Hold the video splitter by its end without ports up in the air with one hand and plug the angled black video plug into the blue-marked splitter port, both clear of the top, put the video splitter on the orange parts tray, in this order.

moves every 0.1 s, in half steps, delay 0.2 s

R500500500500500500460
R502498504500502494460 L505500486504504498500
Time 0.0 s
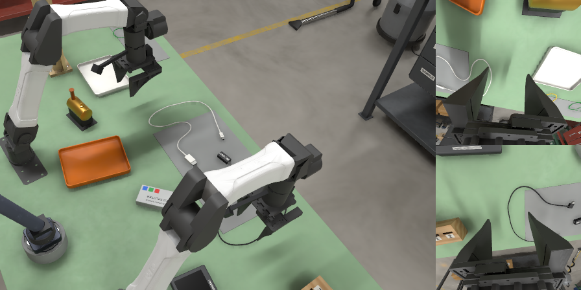C549 R546732381498600501440498580075 L458733497502600499438502579075

R506494511501504484460 L515498464510510493500
R509494522502508474500 L531502430515520487500
R511496535506512464500 L550504393521530478500
R511492546509514459500 L568500374523538470500
R517488555514518453500 L576500371523540464500
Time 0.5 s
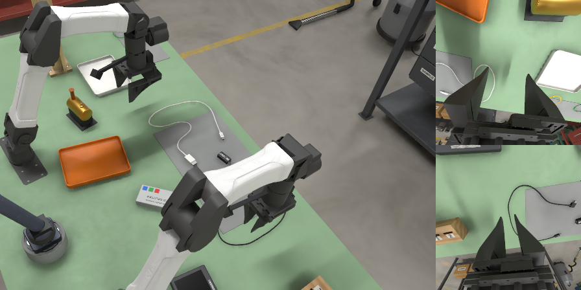C549 R547733382501600500441500580024 L459736491501600499444501583075

R524488556516520452500 L580504372522538463500
R527490556519522451500 L583508375519536463500
R528490555520524453500 L588508371516534460500
R530490556522524454500 L592506369513534460500
R528486557524524454500 L590514368509534462500
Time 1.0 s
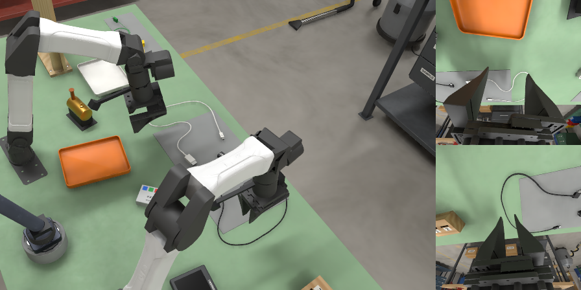C549 R547733390521598504447508584024 L469738464516599505471499596075

R527484559526524456500 L589532369506536467500
R525482557527524457500 L592534366505538469500
R524480556530524457500 L599530362503540467500
R524478556532524458500 L598530353499542466500
R522478555533524460500 L597524349494544466500
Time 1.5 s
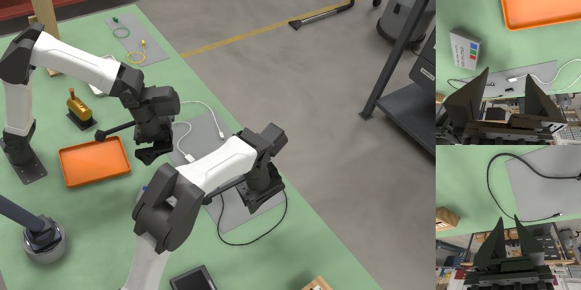C549 R549735399540591510457509590024 L482741438534594502498499600075

R522476552533522462500 L585526371491540469500
R519476546532520467500 L563542405492530476500
R518476536526516473500 L538548443494520486500
L522542471
hold
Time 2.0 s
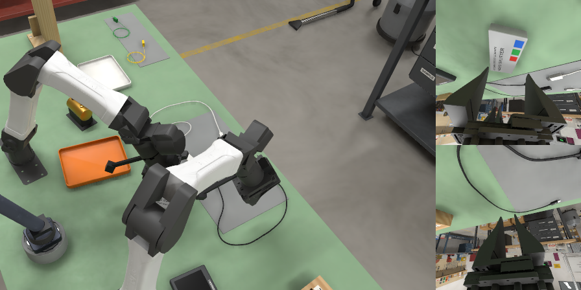C549 R550735406555582517467504594024 L493747415545589490520501598075

hold
hold
hold
hold
hold
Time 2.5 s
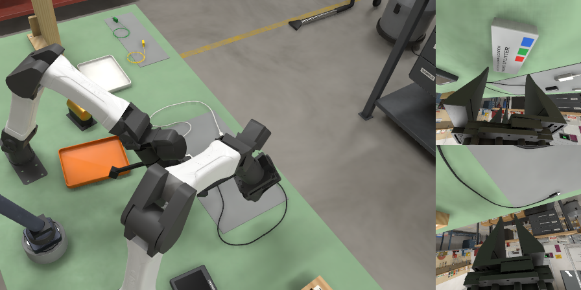C549 R552735409560578519470500595024 L495749413547587489522501598075

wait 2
L500506489494502497500
L501494484489498495500
L498518482489496497500
L495542482490496502500
L498552482
L500556483493496502500
L501556484
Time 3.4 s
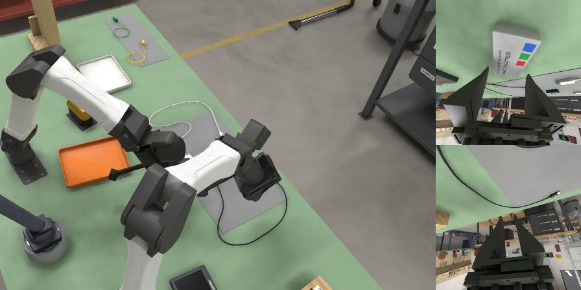C549 R552735409560578519470500595024 L494751412547587487521503598075

L500552486
hold
hold
L501524487494500500460
L501524487494500500460
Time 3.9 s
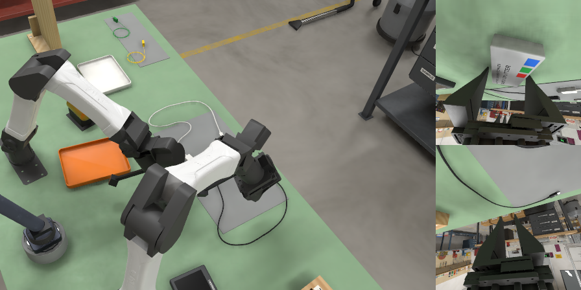C549 R552735409560578519470500595024 L494756412547587487520504598075

L498524487496500502460
L497526489496500502490
L497526489496500502490
L497526489496500502490
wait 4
R499494516504504496500 L504468493491498497500
R495508528501504496500 L508418500486494492500
R484518537499504499500 L505386518471486484500
R471530542494502500500 L498362537456476474500
R466534547494504503500 L500346558441466463500
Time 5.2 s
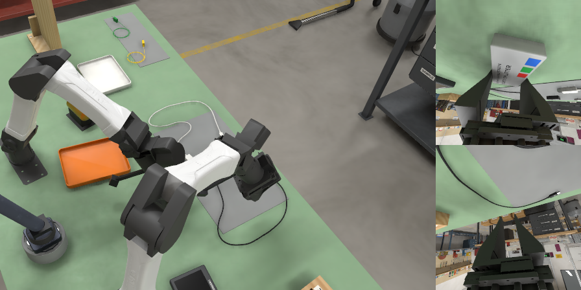C549 R551735410560577519470500595024 L494756412548587487519505598056

R463534548 L493360574430462461500
R462528549 L496380574424464461500
R462524549 L506388566418468458500
R462524552497506497500 L517378563415474452500
R463524550 L527364562414478445500
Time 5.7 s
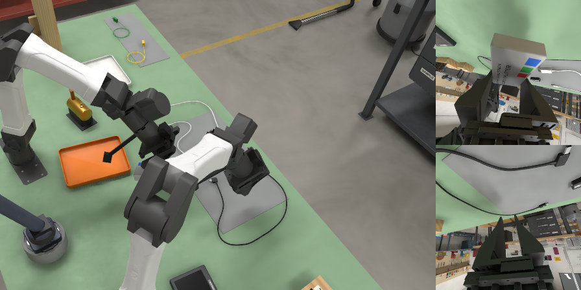C549 R544740418559579518469501595024 L492734427566571476500532595056

R464528549 L540364563414484443500
R467530546 L548368565415490444500
R470532543497506497500 L557354568421498438500
R471532542498506496500 L567336569428506434500
R474532547503506494500 L577338570436514434500
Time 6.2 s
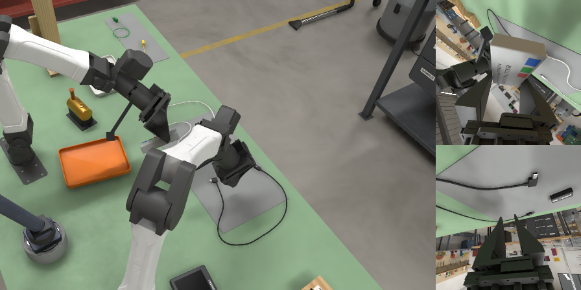C549 R537744427559579518469502595024 L496719445585540466495570571056

R479534551506504494500 L581342569445520436500
R485544539504504496500 L576350556459522442500
R492550523501504496500 L559364540475520448500
R499542513 L533396518485518461500
hold
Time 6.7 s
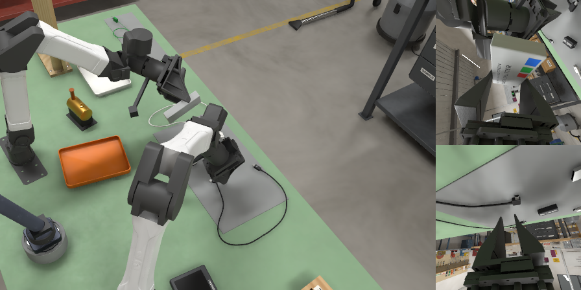C549 R532751433559579517469502595024 L511700460591501459519588543056

hold
hold
hold
hold
hold
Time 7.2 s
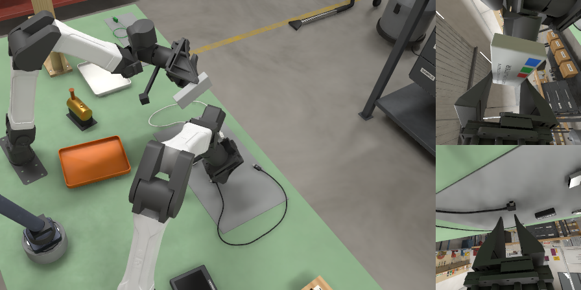C549 R532752435560578519470501595024 L514692461588489454531587537056

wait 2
R494528497
R490530499499502499500
R487530502
R486532503500502500500
R485530505
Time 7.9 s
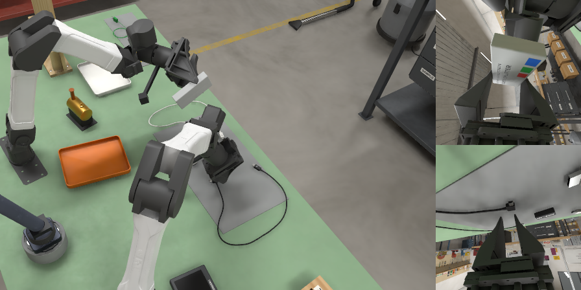C549 R532752435560578519470500595024 L513691461588488454531588537056

R485530505501502499500
hold
R489530500
hold
hold
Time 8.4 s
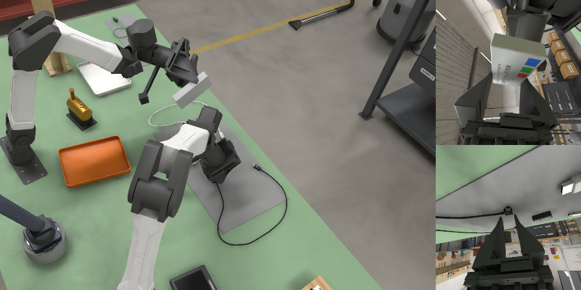C549 R530754435560578520470499595024 L513691461588488454531588537056

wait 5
R493526499
R490528499
R487530499497502500500
R486532498
R487532496
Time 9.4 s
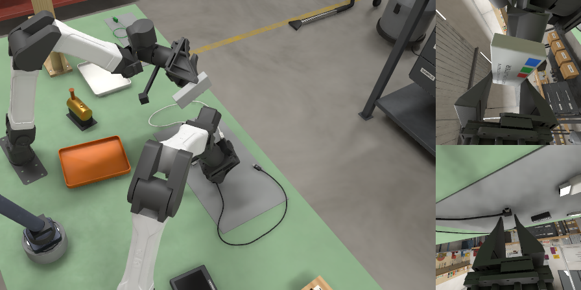C549 R530754436560577521470498595024 L513691461588488454531588537056

hold
hold
R493530496497502500476
hold
hold
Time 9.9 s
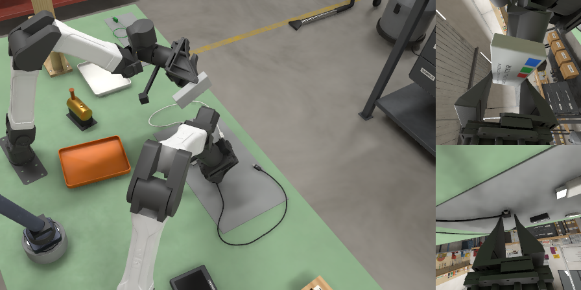C549 R529754436560577521470498595024 L513691461588488454531588537056

R491530495
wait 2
R497478500504502504500 L516484501501500490500
R504432504512504508500 L527482495501498484500
R508412494522510521500 L538480484504500479500
R511400488533516535500 L545476476504500473500
R524388495555522547500 L547472465504502470500
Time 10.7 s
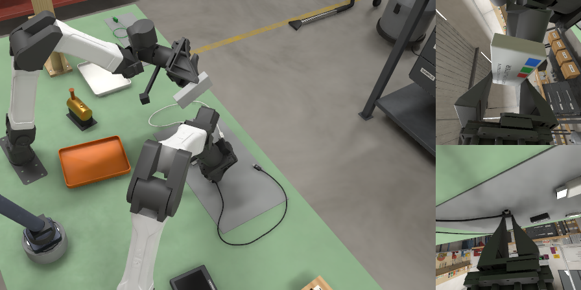C549 R529753436559578520470497596013 L515692460588487453533587537056

R534388508569526555500 L546466464505502469500
R531400516576526562500 L544464465503500467500
R519414521577522568500 L545464468503500467500
R508426524578518572500 L546466469503498467500
R501432525575516575500 L547470468506498467500
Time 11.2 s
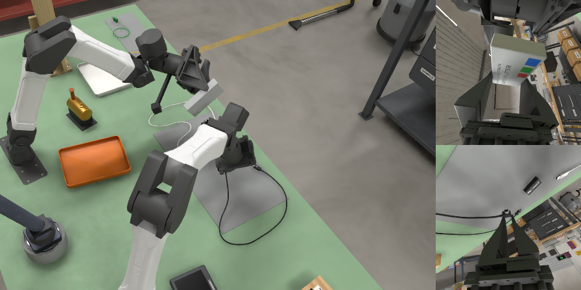C549 R537738434545582536488465593013 L521691454584479451543582538056

R501444531574516579500 L547474468505498469500
R504454537571514582500 L547474465504498470500
R504448540573510583500 L546476464504498470500
R504446542573506583500 L544478462504498470500
R500446541570502583500 L543480461502498472500
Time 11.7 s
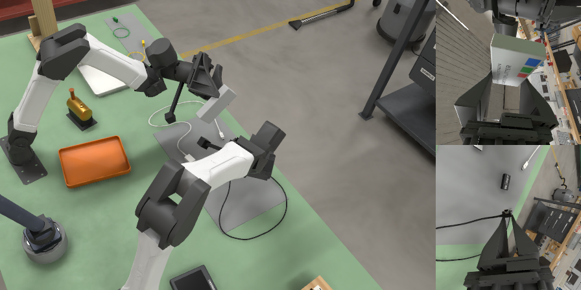C549 R542731436519576562520435573013 L529689447580470448553576539056

R491444538564498581500 L542482462502498472500
R470424532555492564500 L536482468
R451404525545488543500 L531482477501496479500
R452414515535490525500
R462434508523492514500 L514482497
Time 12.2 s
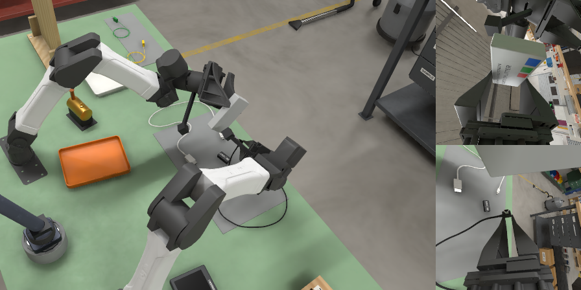C549 R542719442494550586551427546013 L536689439576463446560571537056

L510484501501494484500
hold
hold
hold
hold
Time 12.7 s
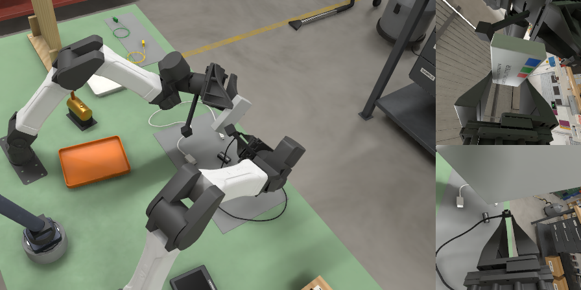C549 R540715443490544589555428542013 L536688439576462447561569537056

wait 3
R484470496507500496500
R484470493507506493500
R479466491507508490500
R474462489508508488500
R480462495
R486466498508506491500
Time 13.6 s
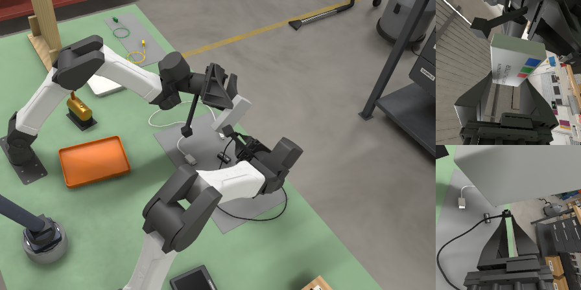C549 R538715442491544589555427541013 L536688439576461447562569537056

hold
hold
hold
R494480500
hold
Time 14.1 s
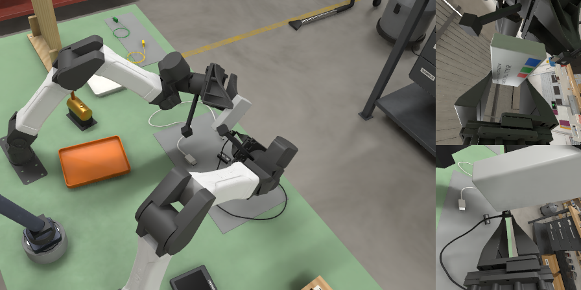C549 R537713441494542590554425539013 L536688439576461447562569537056

hold
R489472500508498494500 L509490503505494486500
R483466500511494491500 L510490504507494484500
R476462499515488490500 L510492504511492483500
R470458499517484488500 L510492504512492481500
R469458498517484488500
L509494503
R469460498515486490500 L511500505505492489500
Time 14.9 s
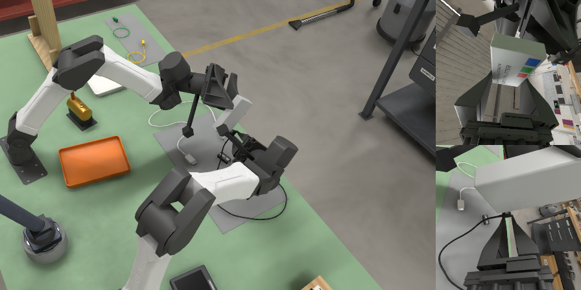C549 R537712442493540591553424538013 L537688439575461447563567540056

R466456498514484491500 L516508510505492491500
R462450497517482491500 L517514514503490494500
R456446497518480493500 L520522517503490497500
R455444495 L519522518
L520522517503490497500
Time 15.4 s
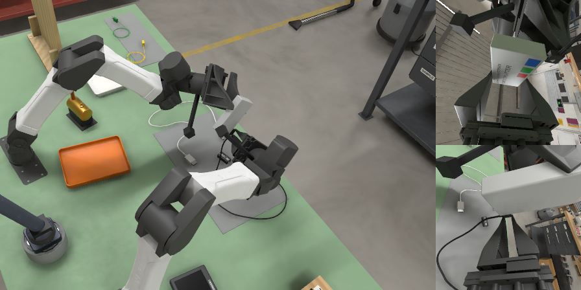C549 R536710442491538592550422537013 L537689440576461447563565543056

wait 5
R476442499517488497500 L513536507502496507500
R492440503517494500500 L509548503502500513500
R496438504 L507550501502502516500
R490438504 L510552504502500516500
R472438501518484498500 L517552522502492513500
R449436498520476500500 L525552540502482513500
R438428496523470499500 L531564552503478514500
R431420495525466499500 L537574557503476517500
R429418493525464499500 L537578557502474518500
hold
hold
L535576556
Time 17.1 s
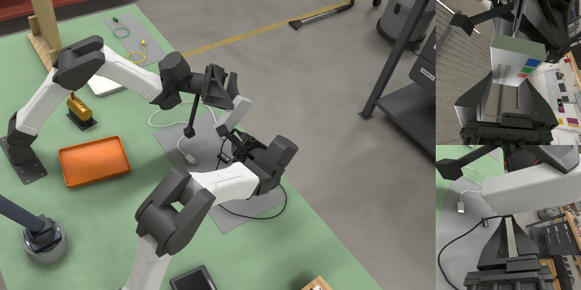C549 R535710442490537592551423537013 L537689440576462448562565544056

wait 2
R408390487535452498500 L549612582503466528500
R385364481544440498500 L559648606505456538500
R365344473552430497500 L567678624507448545500
R348326465556420496500 L568706640508444552500
R329312456562410496500 L569732654511438558500
R315300448565402496500 L569754665514434563500
R315298442565402496500 L569758668514434563500
R315296439566400497500 L570758672514432563500
R316296438
L569758671514432563500
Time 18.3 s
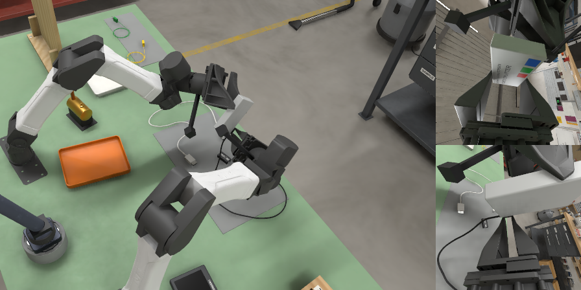C549 R535708442489535593551421535013 L539691442578463450560566545056

hold
R313300438 L568760670
R309308437561398497500 L563766663518440565500
R303314437561396497500 L557770657520444566500
R303316437 L556772656520446566500
R309322439558400497500 L556760650518448565500
R346350455548420499500 L552706622514454549500
R388382473535442501500 L546644588506464534500
R423416482524460501500 L534594560505474521500
R453448491514476502500 L519552532502484510500
R479478493506490503500 L504516510501494501500
R498502496497500503500 L493488493500502494500
R503506497496502502500 L490484490501502493500
R503506497
R500504497497502503500 L490486493
hold
hold
R511516497493506502500 L486468486501504490500
R523528497490512502500 L478452476500508486500
R528536497489514500500 L473442474500510483500
R530540498486516500500 L470436474
R530540498 L468436472500510483500
R525536497487514502500 L471440475
R511518500494506500500 L483460489500504489500
R497500500500500500500 L494480500500500494500
R494496500501498501500 L496484504500498494500
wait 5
R499498499500500500513
hold
hold
hold
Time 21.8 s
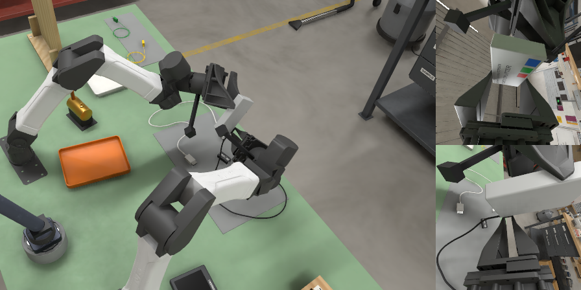C549 R536709442491537593551422536017 L538689440577461449562565544056

R501500499
R503500497
R510506493499498501500
R525516485499496504500
R539526476
R554532469
R553532470
hold
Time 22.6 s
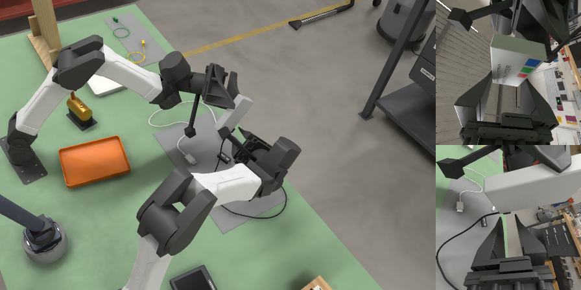C549 R539711440491536593551422536026 L538689440577461449562565544056

R515510490
hold
hold
R504482496503498500500 L475490503492492509500
R508466488504500496500 L448502508484484523500
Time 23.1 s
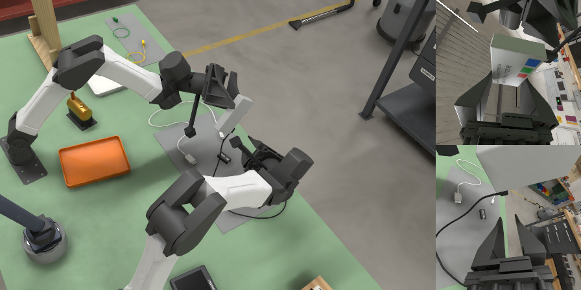C549 R544713436491537592552422536026 L538689440577461449562565544056

R514458483504502496500 L413526516478474543500
R522454477504504496500 L385534522477464556500
R526450475506506494500 L370534520479458563500
R529446475507506493500 L365546517483456570500
R526442475507506493500 L367568517491454579500
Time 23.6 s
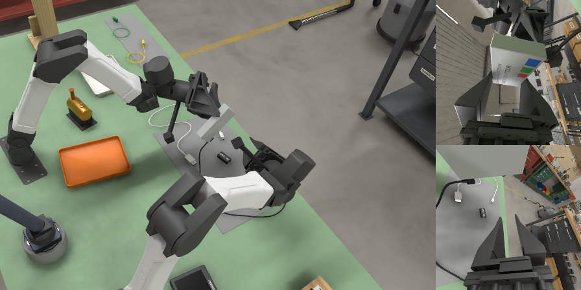C549 R546713435492538592553423536026 L526698441588477459540581542056

R525440477508506491500 L367598520495454589500
R525440474 L365622520504454598500
R525442474508506491540 L358640522511454604500
R526442473507506493540 L352638527518456606500
R525442474507506493538 L347630530527458605500
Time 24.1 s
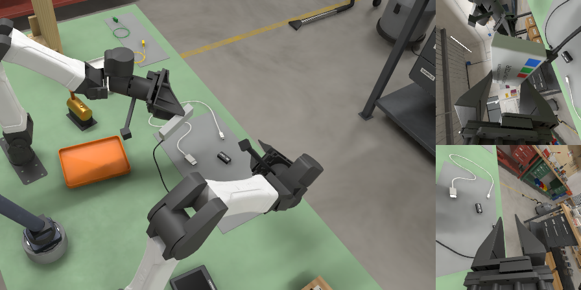C549 R551711431496537593554423533027 L502703442597512481497591541056

R523442475507504493500 L339630532535460605500
R523440475507504493500 L335624531543464605500
R523442475507504493500 L331622532551468606500
R523442475507504493500 L325624538556472606500
R523442475505504491500 L319626545562476603500
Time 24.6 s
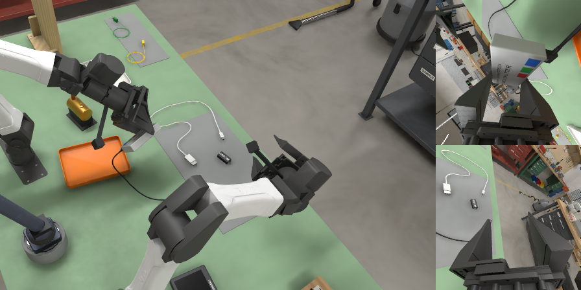C549 R556709428501537593556423530075 L479724444577564505442567546056

R522444477505504491500 L320626549562480598500
R518444478505504491500 L361614544551484574500
R514448480 L406594538538488544500
L443568531
L474538522516492510500
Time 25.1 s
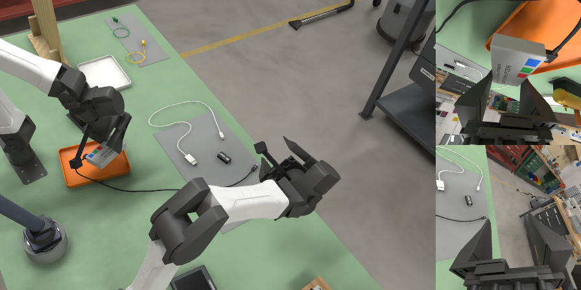C549 R561706425505537593556422528075 L453745447535588533416514553056

hold
hold
hold
hold
L504512501
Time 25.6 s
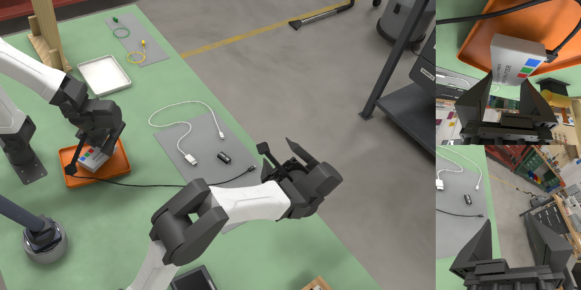C549 R562706424505537593557423528075 L448751450527587540414503551056

L504518501
L503524500501498496500
L500528500
L500528500
L504524498501498493500
L507522498
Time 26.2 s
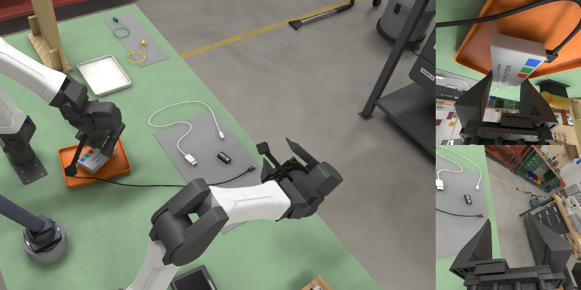C549 R562706424505537593557423528075 L447753450527587541414502551056

L508522497
hold
hold
L508512500501496493500
hold
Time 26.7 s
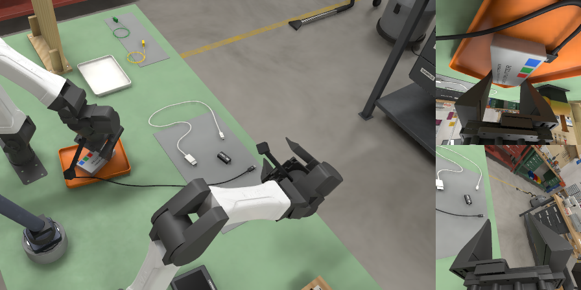C549 R562706424506537593557423528075 L447756450528587540414503551056

hold
L506510500501498496516
hold
L503506500500498497500
L496502502
L499478501501498499500
L499450501503498497500
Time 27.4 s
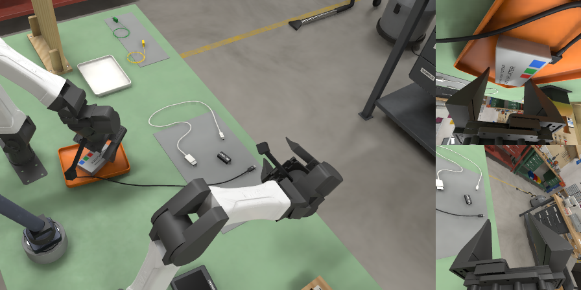C549 R562706424506537593557423528075 L447756450529587540414505551072

L496422499
L497396494503498494500
L493388487
L480396483501496499500
L469416484
L464434488
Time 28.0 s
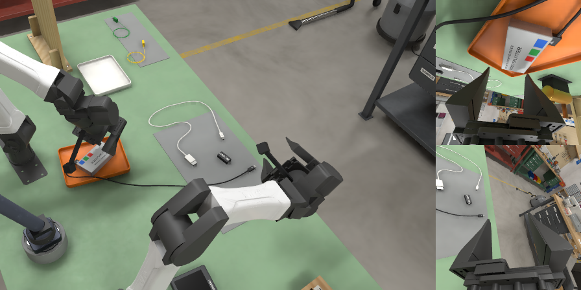C549 R562706424506537593557423528075 L449744449533586540415509552072

L467456497
L473472502
hold
hold
hold
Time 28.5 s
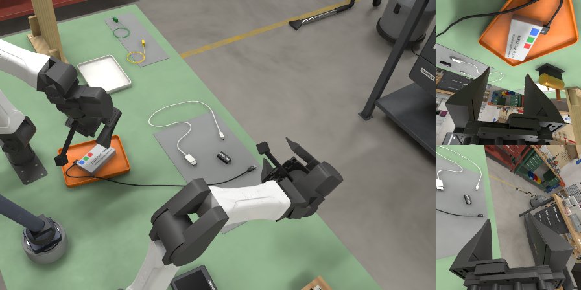C549 R562706424506537593557423528075 L446734445531587540415507552072

hold
hold
hold
hold
hold
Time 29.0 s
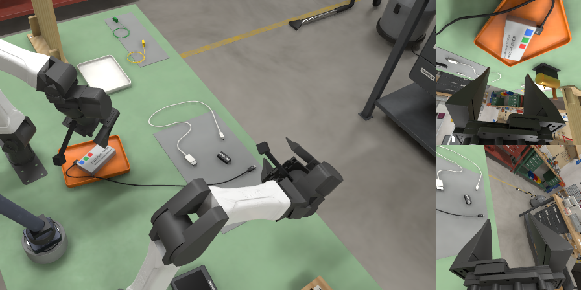C549 R562706424506537593557423528075 L445734446529587540414505551072

hold
hold
hold
hold
